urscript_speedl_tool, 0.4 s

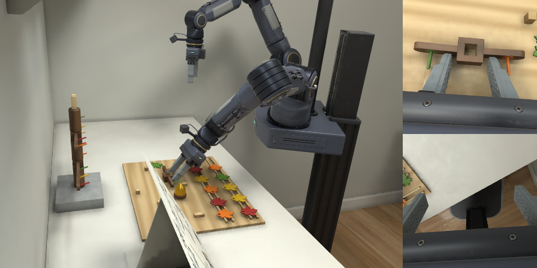R -16 305 1449, 0 100 0, 12 0 99, 110. L -57 562 1078, -61 77 -20, -31 0 95, 45. Base. Camera 591, 2 36 93, 100 -6 0

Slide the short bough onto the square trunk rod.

speedl(in_tool([0.000, 0.000, 0.000, 0.00, 0.00, 0.00]), a=5) # right
rq_move(0) # right
speedl(in_tool([0.000, 0.000, 0.000, 0.00, 0.00, 0.00]), a=5) # left
rq_move(204) # left
set_base([0.000, 0.000, 0.000])
